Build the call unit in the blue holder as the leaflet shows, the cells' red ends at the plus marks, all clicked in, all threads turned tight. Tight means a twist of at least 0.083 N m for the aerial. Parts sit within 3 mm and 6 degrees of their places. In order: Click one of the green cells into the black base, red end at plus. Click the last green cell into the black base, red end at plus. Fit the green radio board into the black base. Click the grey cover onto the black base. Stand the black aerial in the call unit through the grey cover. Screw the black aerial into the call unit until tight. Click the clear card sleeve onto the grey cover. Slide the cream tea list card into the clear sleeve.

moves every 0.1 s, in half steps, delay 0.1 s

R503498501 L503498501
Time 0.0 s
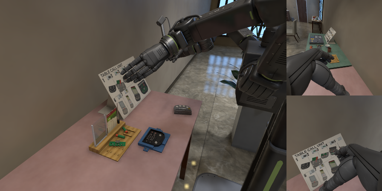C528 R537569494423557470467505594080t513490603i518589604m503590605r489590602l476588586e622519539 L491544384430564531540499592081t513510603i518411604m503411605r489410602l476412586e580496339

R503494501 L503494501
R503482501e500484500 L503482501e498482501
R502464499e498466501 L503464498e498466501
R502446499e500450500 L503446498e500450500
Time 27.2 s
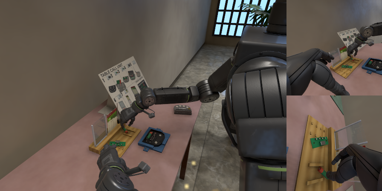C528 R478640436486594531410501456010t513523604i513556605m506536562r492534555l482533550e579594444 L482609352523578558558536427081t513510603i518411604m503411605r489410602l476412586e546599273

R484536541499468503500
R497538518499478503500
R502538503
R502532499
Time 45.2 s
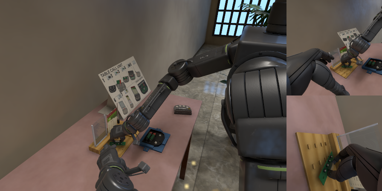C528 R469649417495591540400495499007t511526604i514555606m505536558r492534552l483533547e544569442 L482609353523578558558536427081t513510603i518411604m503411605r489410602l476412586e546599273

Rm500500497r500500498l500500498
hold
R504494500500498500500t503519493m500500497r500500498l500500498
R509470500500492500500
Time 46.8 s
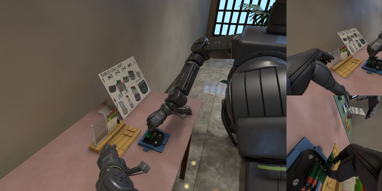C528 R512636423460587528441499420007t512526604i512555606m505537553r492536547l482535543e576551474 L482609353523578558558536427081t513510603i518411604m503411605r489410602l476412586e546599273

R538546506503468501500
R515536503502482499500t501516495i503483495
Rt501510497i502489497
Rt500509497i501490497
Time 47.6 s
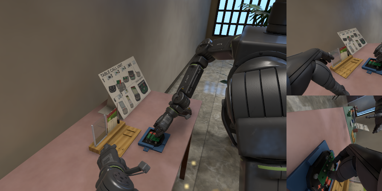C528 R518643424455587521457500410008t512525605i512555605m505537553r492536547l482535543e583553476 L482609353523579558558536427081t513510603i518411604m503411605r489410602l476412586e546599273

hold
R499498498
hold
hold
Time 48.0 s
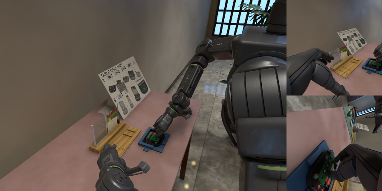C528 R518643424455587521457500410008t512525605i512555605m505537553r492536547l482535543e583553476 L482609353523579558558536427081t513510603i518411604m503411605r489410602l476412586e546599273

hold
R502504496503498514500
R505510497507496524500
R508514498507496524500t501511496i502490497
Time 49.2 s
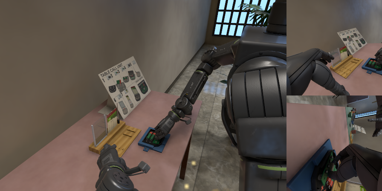C528 R518647423445580523459498409008t510525604i513555605m505537553r492536547l482535543e591562474 L482609353523579558558536427081t513510603i518411604m503411605r489410602l476412586e546599273

Rt504513496i501488496
R502504499t506515496i502486496
Rt506516495i503484495
Rt506518494i503482494
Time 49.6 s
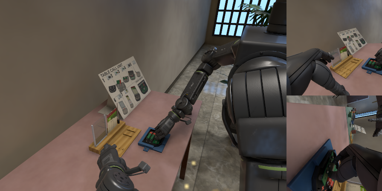C528 R518647423445580523459498409008t509526604i513555605m505537553r492536547l482535543e591562474 L482609353523579558558536427081t513510603i518411604m503411605r489410602l476412586e546599273

Rt506520493i503480493
R502502499500500500500t506520493
R502498499t507520493
R502496499501502502500
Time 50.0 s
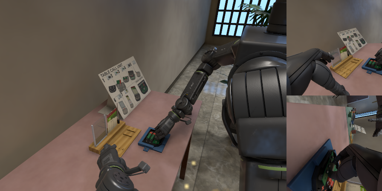C528 R518647423445580523459498409007t509526604i513555605m505537553r492536547l482535543e591562474 L482609353523579558558536427081t513510603i518411604m503411605r489410602l476412586e546599273

R502496499500506500500
R503498498500508500500
R503498498500508500500t505514496i502486496
Rt502509498i501491498
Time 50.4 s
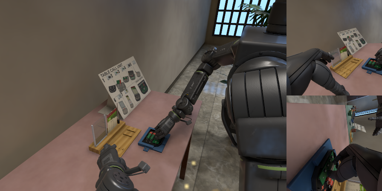C528 R518647424446580525456498410007t512526604i513554605m505537553r492536547l482535543e591562474 L482609353523579558558536427081t513510603i518411604m503411605r489410602l476412586e546599273

R502498499498504501500
Rt502510497
hold
hold
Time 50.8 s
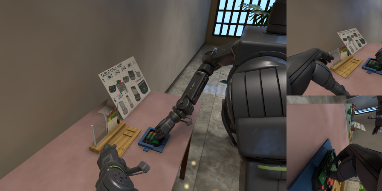C528 R519647423446580526454498411008t512525605i513555606m505537553r492536547l482535543e592563473 L482609353523579558558536427081t513510603i518411604m503411605r489410602l476412586e546599273

R500502500
R499504498
R499506498
R500506500
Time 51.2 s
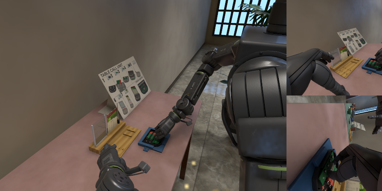C528 R518647423446580526454497411008t512525604i513555606m505537553r492536547l482535543e592563473 L482609353523579558558536427081t513510603i518411604m503411605r489410602l476412586e546599273

R498506501t503513497i502489497
Rt503515496i502487496
Rt503517495i502485495
Rt504518494i503484495
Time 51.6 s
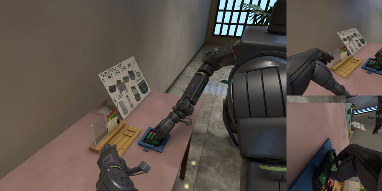C528 R518647423446580526454497411008t511525604i513554605m505537553r492536547l482535543e592563473 L482609353523578558558536427081t513510603i518411604m503411605r489410602l476412586e546599273

Rt504520493i503482494
Rt504521493i503481493
R500506500502500499500
hold
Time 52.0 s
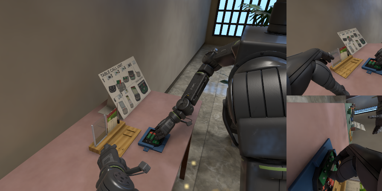C528 R518647423446580526454497411008t511525604i513554605m505537553r492536547l482535543e592563473 L482609353523579558558536427081t513510603i518411604m503411605r489410602l476412586e546599273

hold
hold
R498502501t502511497i501490497
R498500501t500501500i500500501
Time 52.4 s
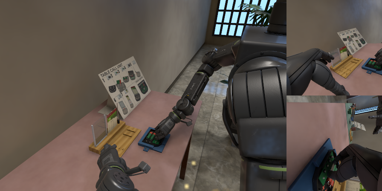C528 R518647423446580526454498411008t511525604i513554605m505537553r492536547l482535543e591563473 L482609353523578558558536427081t513510603i518411604m503411605r489410602l476412586e546599273

Rt500499500i500501500
R500498500t500498500i500502500
Rt500498500i500502500
Rt500497500i500503500
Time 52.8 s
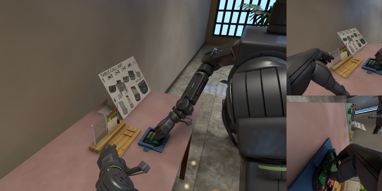C528 R518647424446580526454498411011t511523605i512556606m505537553r492536547l482535543e591563473 L482609353523579558558536427081t513510603i518411604m503411605r489410602l476412586e546599273

Rt500497500i500504500
hold
Rt501498500i500501500m500499504r500499503l500500502
Rm500500505l500498504
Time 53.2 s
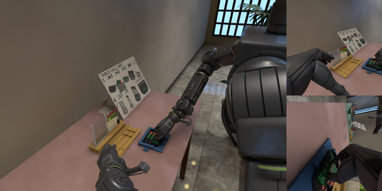C528 R518647424446580526454498411016t511520605i512560606m505537553r492536547l482535543e591563473 L482609353523579558558536427081t513510603i518411604m503411605r489410602l476412586e546599273

R504484502499498498500m500500505r500498504l501497504
R507454508499498494500t501500500m500500505r500499504l501498504
R509444511499496494500m500500504r500499504l500500502
R507458508m500499503r500500504l500500502
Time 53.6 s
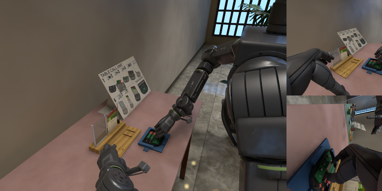C528 R519643424447581525455499411016t512519605i512560606m505537559r492534552l482533548e591560474 L482609353523579558558536427081t513510603i518411604m503411605r489410602l476412586e546599273

R504480502m500500502r500500502
R502494499499500498500r500500502
R502498499l501500501
hold
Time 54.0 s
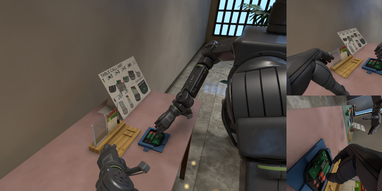C528 R519640425448582525456499410016t512519605i512560606m506536562r492534555l482533549e591555476 L482609353523579558558536427081t513510603i518411604m503411605r489410602l476412586e546599273

hold
hold
Rt500497501i501504501m499500504
Rt500488501i500514501m499501517
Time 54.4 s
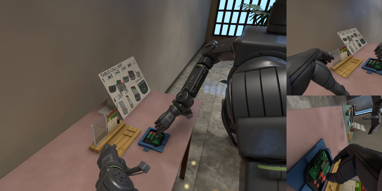C528 R519640425449582524455499410016t512519605i512560606m506536562r492534556l483533550e591555476 L482609353523579558558536427081t513510603i518411604m503411605r489410602l476412586e546599273

Rt500478500i503522500m498519536
Rt501474498i505523498m499546539
Rt501480497i505517497m499547526
Ri505509498m502537509
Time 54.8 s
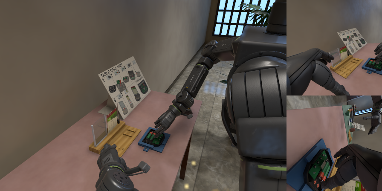C528 R519640425449582525455499410063t513497605i516583606m503563603r492534556l483533550e591555476 L482609353523579558558536427081t513510603i518411604m503411605r489410602l476412586e546599273

Rm502518500
Rt500498500
hold
R509496511499498498500t500511502i500492501m500494500
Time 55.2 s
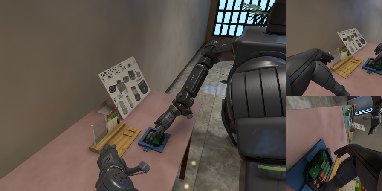C528 R519640425449582525455499410080t513489603i520589604m505590605r492534556l483533550e591555476 L482609353523579558558536427081t513510603i518411604m503411605r489410602l476412586e546599273

R527490535497496490500t500517501i500486501m500488500
R547486566496492484500i500486501m500488500
R562480589493488476500t500510500i500488500m500488500
R572480602492486474500t500510500i500488500m500488500
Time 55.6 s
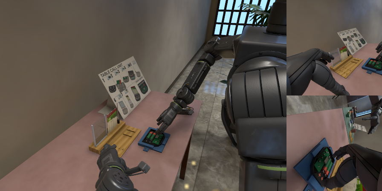C528 R524639431452585522458500409059t513505604i520575605m505578605r492534556l483533550e594551478 L482609353523578558558536427081t513510603i518411604m503411605r489410602l476412586e546599273

R575476607491486473500i500490500m500488500e536416511
R576476609490484471500t500507500i500495500m500495500e551438505
R579478609489484469500i500497500m500495500e560460500
R580480611491484468500t500503500i500498500m500498500r500500499e566486495
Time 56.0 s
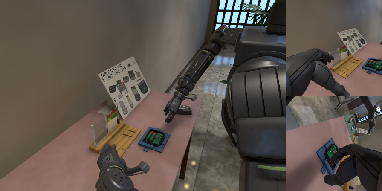C528 R536635449463592513467500406040t513513605i520565606m505567605r492534556l483533550e601537480 L482609353523578558558536427081t513510603i518411604m503411605r489410602l476412586e546599273

R580480611491484468500t499500500i500499500e562502492
R581480613490484471500t500503499i500497499m500498499e551510492
R581480613489484469500t499500500i500500499m500499500e533516493
R580482611489484472500i500501500m500499500e516518496
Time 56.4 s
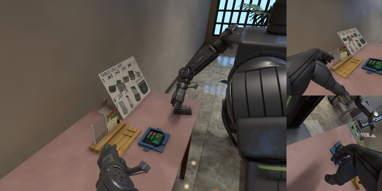C528 R550632467478598504476499403035t513516604i520562605m505564605r492534555l483533550e612536479 L482609353523579558558536427081t513510603i518411604m503411605r489410602l476412586e546599273

R579484609489484472500t500499500e499520498
R570498594488484475500i500501501
R549524566490486478500
R528540537491490484500
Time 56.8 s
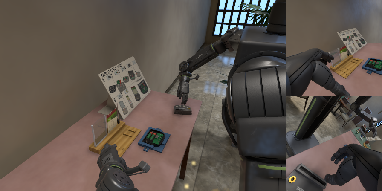C528 R562630484493600496484495401036t512515604i520564606m505564605r492534555l483533550e613539479 L482609353523579558558536427081t513510603i518411604m503411605r489410602l476412586e546599273

R511534515
hold
hold
hold
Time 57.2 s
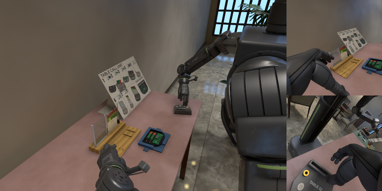C528 R565636487498600492487492401036t513515604i520564606m505564605r492534555l483533550e606543479 L482609353523579558558536427081t513510603i518411604m503411605r489410602l476412586e546599273

hold
R496524498501498497500
R491546496501496497500
R493558495
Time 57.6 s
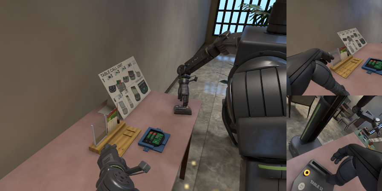C528 R564637487499600493488493401036t513515604i520564606m505564605r492534555l483533550e606544479 L482609353523579558558536427081t513510603i518411604m503411605r489410602l476412586e546599273

R494552494502498499500
R500540496
R501528495
hold
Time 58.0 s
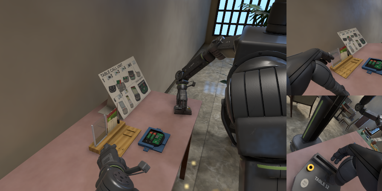C528 R563646486500600493489493401036t513515604i520564606m505564605r492534555l483533550e599550478 L482609353523579558558536427081t513510603i518411604m503411605r489410602l476412586e546599273

R501506497
hold
hold
hold
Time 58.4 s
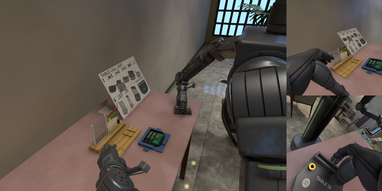C528 R563647486500600493489493401036t513515604i520564606m505564605r492534555l483533550e598551478 L482609353523579558558536427081t513510603i518411604m503411605r489410602l476412586e546599273

Rt500502500i500496499m500497500
Rt500505500i500494499m500495500
Ri500494500m500495500
Ri500496500m500495500
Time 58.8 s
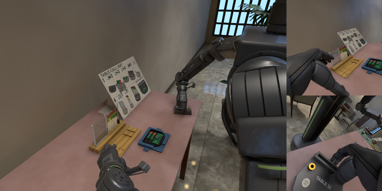C528 R563647486500600493489493401030t513518604i520560605m505561605r492534555l483533550e598551478 L482609353523579558558536427081t513510603i518411604m503411605r489410602l476412586e546599273

Rt500503500i500496500m500495500
Rt500503500i500495500m500495500
Rt500503500m500495500
Rt500504500i500496500m500495500
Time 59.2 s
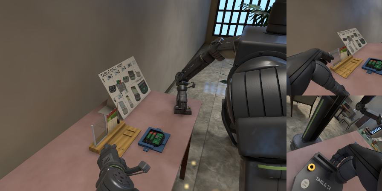C528 R563647486500600493489493401021t513521604i520555605m505555605r492534555l483533550e598551478 L482609353523579558558536427081t513510603i518411604m503411605r489410602l476412586e546599273

Rt500504500i500495500m500495500
Rt500499500i500495500m500499500
Rt500506498i500498499m500497498
Rt501518494i499494497m500492496r500500498l500500498
